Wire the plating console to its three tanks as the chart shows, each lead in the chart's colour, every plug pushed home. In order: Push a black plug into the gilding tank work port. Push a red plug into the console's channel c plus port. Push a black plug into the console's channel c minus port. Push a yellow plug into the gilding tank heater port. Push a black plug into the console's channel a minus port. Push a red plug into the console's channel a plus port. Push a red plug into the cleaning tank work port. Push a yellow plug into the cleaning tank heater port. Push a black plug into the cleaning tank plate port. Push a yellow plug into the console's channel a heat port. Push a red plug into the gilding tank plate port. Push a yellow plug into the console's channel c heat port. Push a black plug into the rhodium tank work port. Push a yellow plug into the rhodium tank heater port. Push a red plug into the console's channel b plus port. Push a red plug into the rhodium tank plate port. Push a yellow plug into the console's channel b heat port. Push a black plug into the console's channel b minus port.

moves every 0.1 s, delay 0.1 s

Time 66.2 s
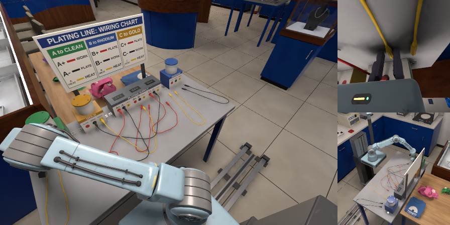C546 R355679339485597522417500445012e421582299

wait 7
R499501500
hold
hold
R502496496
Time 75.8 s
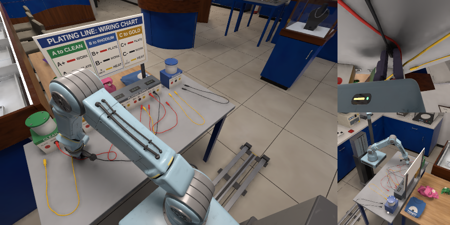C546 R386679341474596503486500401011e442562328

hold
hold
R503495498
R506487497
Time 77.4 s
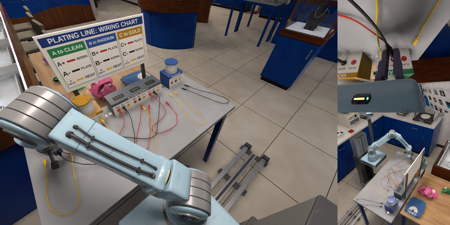C546 R370661336481597517434500425011e436557302

R470510500501510500500
R472516504
R478516510
R485512512
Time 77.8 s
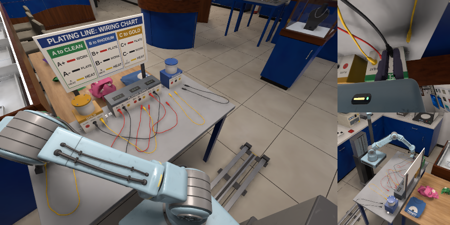C546 R356666337483597520425501434011e426572299

R490506511
R493503508
R496500504
hold
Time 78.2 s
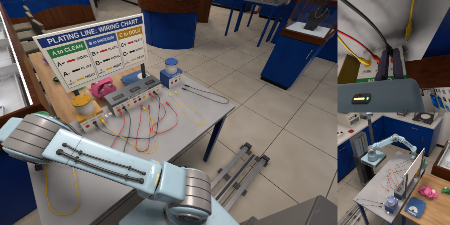C546 R353668341483597520425501433011e424576302

hold
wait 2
R500500501
R499500502
R498501504
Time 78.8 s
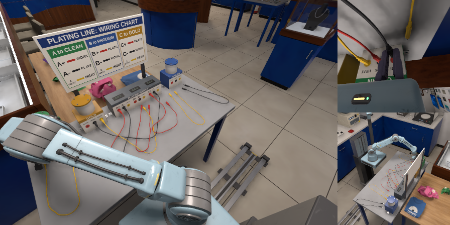C546 R352668341483596520425501433011e424576302

R498501505
R498500504
R497500503
R496500503
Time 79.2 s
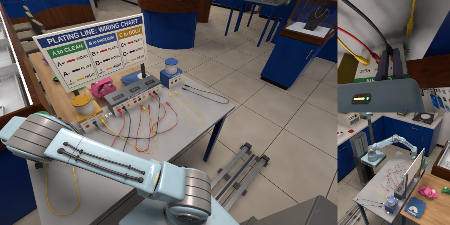C546 R351668343483596520425501433011e423578303

R497500504
R497500504
R496500505
R496500505
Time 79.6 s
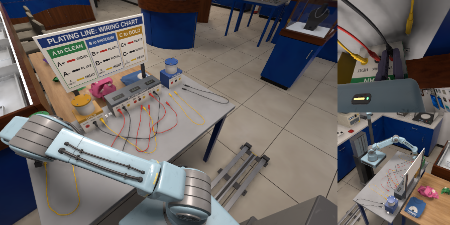C546 R350668344483597520425501433011e423580305

R496501505
R496500505
R495501507
R494501507
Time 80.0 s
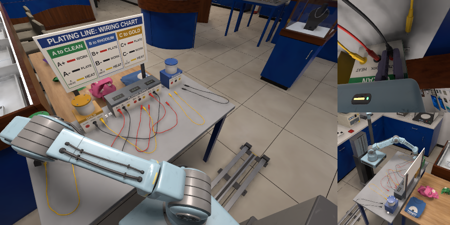C546 R349668345484597519425501434011e422581306

R495501507
hold
hold
R498500502
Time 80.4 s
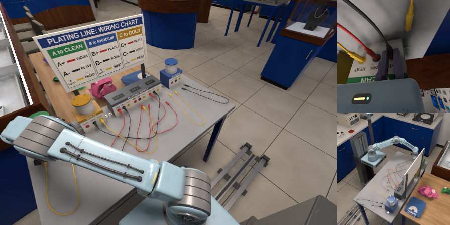C546 R348668346484597519425501434011e422582306

R499500501500500501510
R500500501500500501508
R500500501
hold
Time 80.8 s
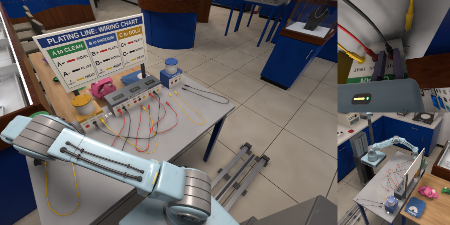C546 R348668346483597519425500433019e423581306

R500499500
R502495497500500499500
R504489492
R504483482
